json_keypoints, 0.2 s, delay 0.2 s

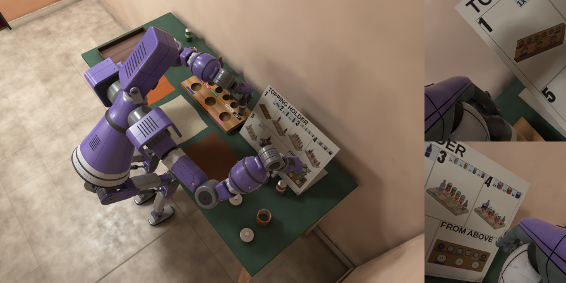R 436 -607 188, 0 0 -100, 92 -39 0, 96, tips 15 -12 123, 21 106 124, 4 106 125, -13 107 122. L 564 -185 122, 0 1 -100, -98 22 1, 32, tips 15 -22 124, 24 -69 125, 6 -69 125, -10 -43 56. Base. Camera -140 -892 1367, 31 42 -85, 80 -60 -1
{"right": {"points": [436.5, -606.6, 308.4, 382.9, -584.6, 188.3, 490.0, -629.3, 188.4], "thumb": [15.0, -12.1, 123.1], "index": [21.1, 105.7, 124.2], "middle": [4.0, 106.3, 125.3], "ring": [-12.5, 106.7, 121.6]}, "left": {"points": [564.7, -186.6, 242.3, 538.8, -179.7, 122.4, 589.7, -191.2, 122.1], "thumb": [15.1, -21.7, 124.2], "index": [23.8, -69.0, 125.3], "middle": [6.1, -68.9, 125.2], "ring": [-9.9, -42.8, 56.1]}, "base": [0.0, 0.0, 0.000]}

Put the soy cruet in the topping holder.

{"right": {"points": [436.2, -606.5, 308.1, 382.6, -584.4, 188.1, 489.6, -629.0, 188.1], "thumb": [14.9, -12.0, 123.1]}, "left": {"points": [564.9, -188.6, 233.9, 546.6, -183.8, 113.9, 582.9, -192.0, 113.8], "thumb": [16.7, -43.2, 118.7], "index": [22.3, -57.9, 122.2], "middle": [6.1, -58.7, 121.8], "ring": [-9.9, -42.5, 56.0]}, "base": [-0.2, -0.1, 0.000]}
